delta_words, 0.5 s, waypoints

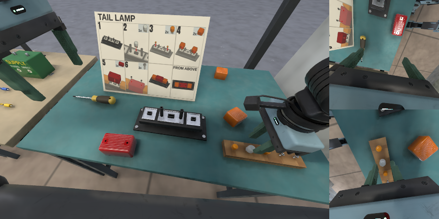R 257 315 130, 0 100 1, 15 -1 99, 34. L -223 149 210, 0 100 0, -15 0 -99, 110. Base. Head 4 52. Camera 384, 0 79 62, 100 0 0

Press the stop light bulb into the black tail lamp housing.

R away 2 tipaway 0 L away 1 B500500500
